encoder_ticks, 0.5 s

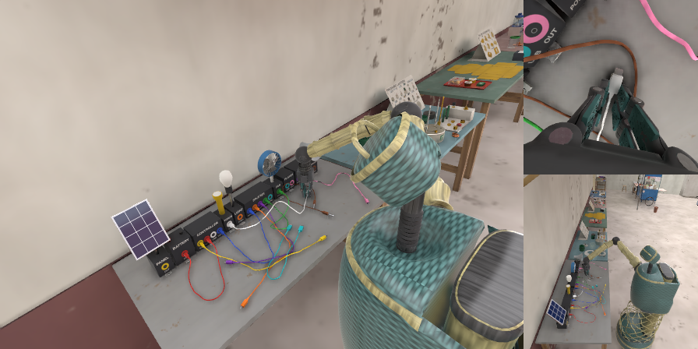R joints 124 52 37 99 -72 -64 92, 750 -414 24, 0 0 -100, -86 -51 1, 17. Torso joints 546. Base. Camera -153 532 976, 68 -51 -52, -66 -74 -14
3460,2640,2468,3170,1230,1320,3092,17,546,0,0,2048

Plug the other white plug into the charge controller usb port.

3480,2648,2480,3172,1238,1289,3089,0,547,0,0,2048
